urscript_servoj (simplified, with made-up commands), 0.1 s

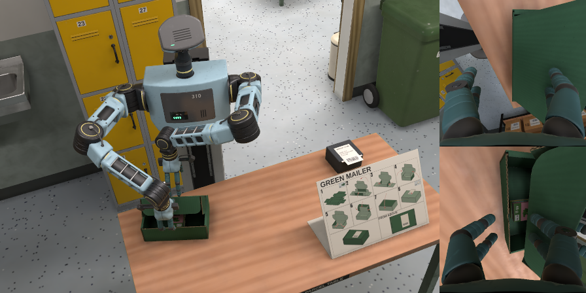R joints 99 26 -119 89 -65 74 57, 431 -107 944, -30 2 -95, -95 5 30, 54, tips 19 -35 131, 19 35 131, -19 35 131, -19 -36 131. L joints 98 -3 -106 111 -89 73 109, 263 -83 969, 1 1 -100, 100 -6 1, 112, tips 18 66 131, 19 -66 131, -19 -66 131, -19 66 131. Torso joints 764. Base. Camera 1525 137 2223, -76 -2 -65, 4 100 -8
right: servoj([1.7231, 0.4556, -2.0725, 1.5555, -1.1390, 1.2976, 0.9872])
right: rq_move(132)
right: set_thumb([0.019, -0.035, 0.131])
right: set_index([0.019, 0.035, 0.131])
right: set_middle([-0.019, 0.035, 0.131])
right: set_ring([-0.019, -0.036, 0.131])
left: servoj([1.7060, -0.0472, -1.8433, 1.9330, -1.5473, 1.2724, 1.9037])
left: rq_move(0)
left: set_thumb([0.018, 0.066, 0.131])
left: set_index([0.019, -0.066, 0.131])
left: set_middle([-0.019, -0.066, 0.131])
left: set_ring([-0.019, 0.066, 0.131])
set_torso([0.764])
set_base([0.000, 0.000, 0.0000])

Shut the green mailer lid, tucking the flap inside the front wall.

right: servoj([1.7236, 0.4564, -2.0738, 1.5590, -1.1418, 1.2944, 0.9893])
right: rq_move(129)
right: set_index([0.019, 0.036, 0.132])
right: set_middle([-0.019, 0.037, 0.131])
left: servoj([1.7038, -0.0482, -1.8431, 1.9284, -1.5449, 1.2724, 1.9002])
set_base([0.000, 0.000, 0.0001])
